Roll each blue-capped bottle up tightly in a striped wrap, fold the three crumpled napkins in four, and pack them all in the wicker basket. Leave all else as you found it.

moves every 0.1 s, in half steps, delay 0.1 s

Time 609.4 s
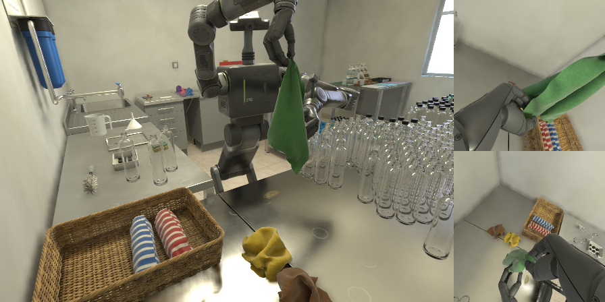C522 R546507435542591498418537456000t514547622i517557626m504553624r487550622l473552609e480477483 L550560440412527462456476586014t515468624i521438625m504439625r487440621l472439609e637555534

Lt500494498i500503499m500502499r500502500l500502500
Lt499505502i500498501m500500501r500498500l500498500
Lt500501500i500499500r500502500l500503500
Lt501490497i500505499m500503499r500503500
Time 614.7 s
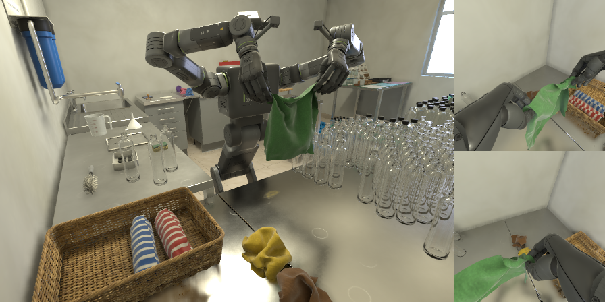C522 R531532431548588502472518406000t514547622i517557626m504554625r487550622l473552609e441495479 L572527449446584495491500600000t515451621i521443626m505448624r487451622l472449610e640508540

R529542525491486487500e487522495 L496454501499516484500t504479489i499519492m500507497
R534538526493488487500e493514495 L498458500499516486500
R538538527493488485500 L498460502499514486500
R538538529495488485500 L496462503499516486500
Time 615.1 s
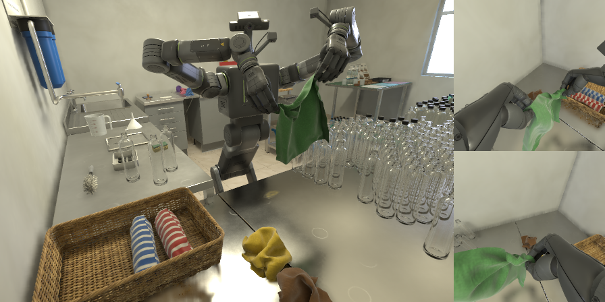C522 R537541435555583502482514403000t513547622i517557626m504554625r487550622l473552609e438499478 L571519449456590500501500600000t515451621i522443626m504448625r487451622l472449610e634502537

R537536529495488485500 L496462501499518486500l500501500
R534534528495488485500 L496466501500522488500r500501500
R529532525495486485500 L496468501500524488500
R522524520495486485500t504514493i502486495m501496498r500502500l499502500 L496474501498524488500
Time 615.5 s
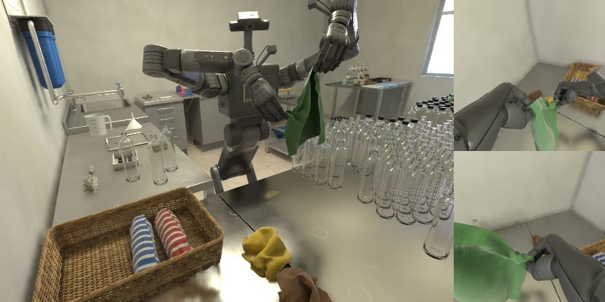C522 R544548440563577504492512401000t513547622i517557626m503554625r487550622l473552609e438504476 L571512449465593505515500599000t515451621i522443626m504449625r487452622l472450610e629499534

R511516512495488487500t503500500i503494498m501500500r500505500l500505500 L498480502498524488500
R502510508498490488500t502485503i502506500m500508501r500512500l499509500 L499486504498526488500
R497508507500490490500t501489503i502501500m500503501r500506500l500505500 L499488504496528491500
R491510506499488486500t501484502i501507500m500507500r500508500l500506500 L500492502497526495500
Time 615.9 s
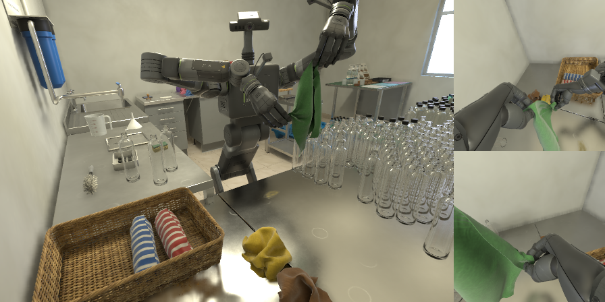C522 R546552442570571508501510401004t515540623i520558625m504559625r487558622l472559609e435509475 L570509449474596509532500595000t515451621i522443626m504449625r487452622l472450610e623498530

R481516506498486482500t500495501i501502500m500501500r500502500 L502496502499522496500
R466522505496486482500t500493500i500506500m500506500r500507500l500507500 L500498502500516498500
R454524503496488482500t500499500i500501500m500502500r500502500l500504500 L499498504500512500500
R452524504497490484500t500494500i500506500m500507500r500506500l500508500 L501498504500508500500
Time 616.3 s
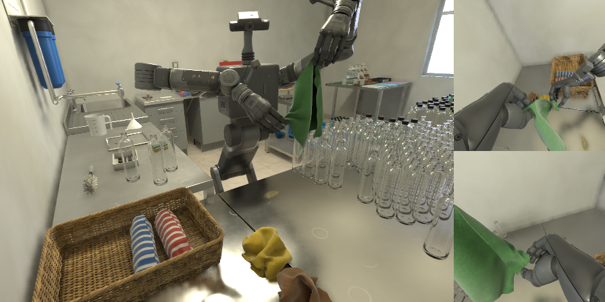C522 R542555443576563514511508401019t515529625i521564626m504563626r487564622l473565610e427517478 L570508448477597512545500589000t515451621i522443626m504449625r487452622l472450610e620498527

R456522505497492486500t500499500i500501500m500501500r500501500l500502500
R468516504498494490500t500494500i500506500m500506500r500506500l500506500 L503498504500502500500
R476510503498496492500t500490500i500510500m500510500r500510500l500510500
R488504502t500490500i500511500m500511500r500510500l500511500
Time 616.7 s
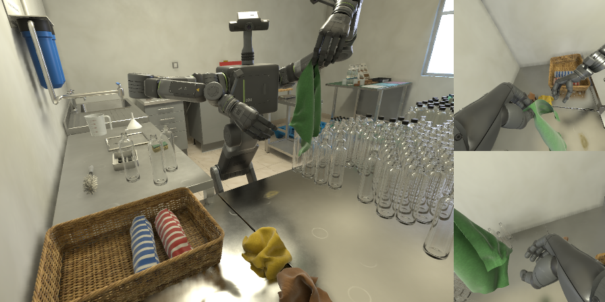C522 R534559443581556517517505402029t515525625i521568626m504569626r487569622l473571610e418525486 L570508448478597513548500588000t515451621i522443626m504448625r487452622l472450610e619499526

Rr500507500
hold
hold
hold
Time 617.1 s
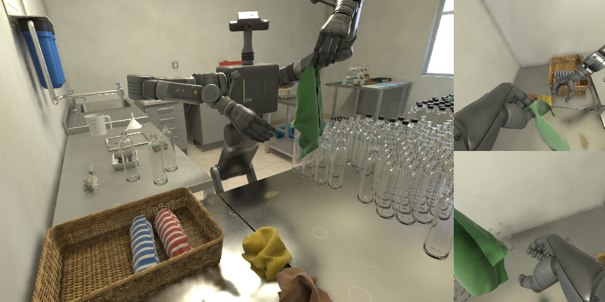C522 R533560443581556517518504402046t515517625i521578626m504578626r487578622l473580610e416526487 L571508448478597513548499588000t515451621i522443626m504448625r487452622l472450610e619499526

hold
R503498504
R505498505500498500500 L503496505
hold
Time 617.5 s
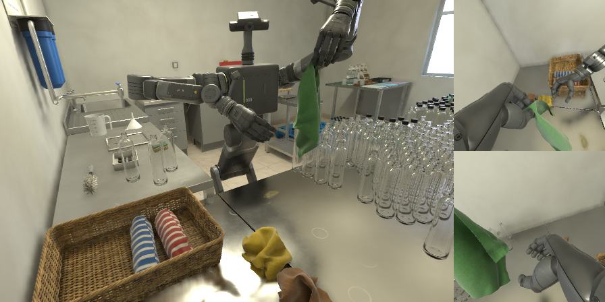C522 R533560443581556517518504402046t515517625i521578626m504578626r487578622l473581610e416526487 L570508448478597513548499588000t515451621i522443626m504448625r487452622l472450610e619499526

hold
hold
hold
hold
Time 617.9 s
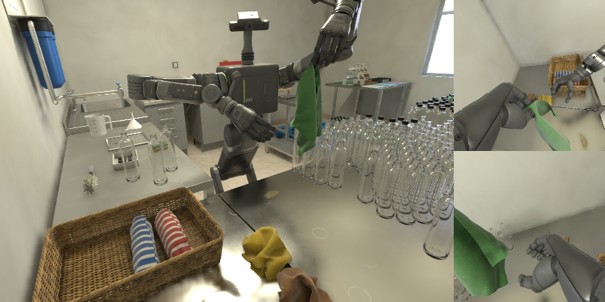C522 R533560443581556518519505402046t515517625i521578626m504578626r487578622l473581610e416526487 L571508448478597513548499588000t515451621i522443626m504448625r487452622l472450610e620499526

hold
hold
hold
hold
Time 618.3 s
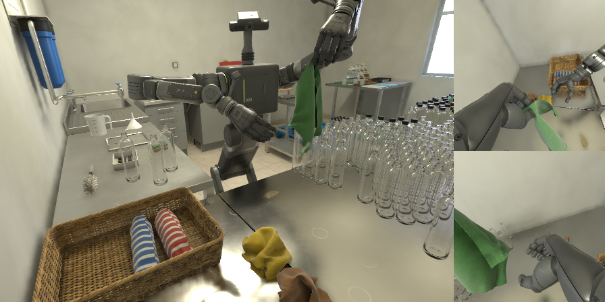C522 R533560443581556518519505402046t515517625i521578626m504578626r487578622l473581610e416526487 L571508448478597513548499588000t515451621i522443626m504448625r487452622l472450610e620499526

hold
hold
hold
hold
